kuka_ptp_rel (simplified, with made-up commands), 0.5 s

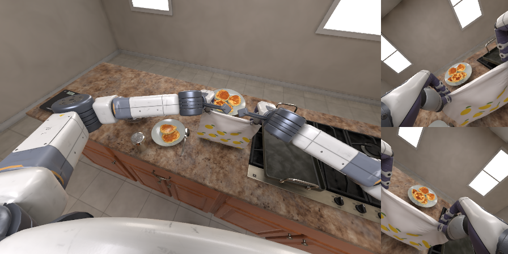R joints 50 50 -60 126 -161 83 -103, 549 -185 1182, 28 5 -96, 95 -18 27, 0, tips 16 35 125, 20 50 126, 7 50 126, -12 47 122, -27 49 109. L joints 71 28 -83 109 25 -71 77, 583 -3 1181, 24 -15 -96, -95 18 -27, 0, tips 18 -38 125, 22 -53 126, 5 -50 126, -12 -47 121, -27 -49 109. Torso joints 924. Base. Head 9 52. Camera 124 12 1629, 62 9 -78, 15 -99 0

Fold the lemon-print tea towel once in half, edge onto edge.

R: PTP_REL {A1 -0.09, A2 0.01, A3 -0.09, A4 0.36, A5 -0.18, A6 0.26, A7 0.19}
L: PTP_REL {A1 -0.03, A2 0.17, A3 0.02, A4 0.42, A5 -0.06, A6 -0.22, A7 0.11}
